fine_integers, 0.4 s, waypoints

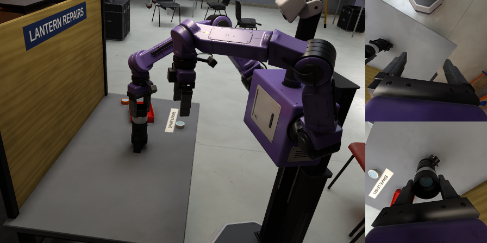R 572 -196 173, 0 0 -100, 79 61 0, 61. L 473 99 351, 0 -1 -100, 0 100 -1, 94. Base. Camera 677 949 782, -21 -85 -49, -98 20 8
57175,-19624,17343,-13836,-28178,-66,6143,47324,9945,35143,1,-31385,94,9400,0,0,0

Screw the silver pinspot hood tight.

57264,-19678,17335,-25345,-18550,-85,5155,47339,9920,35132,1,-31382,98,9400,-2,0,-1
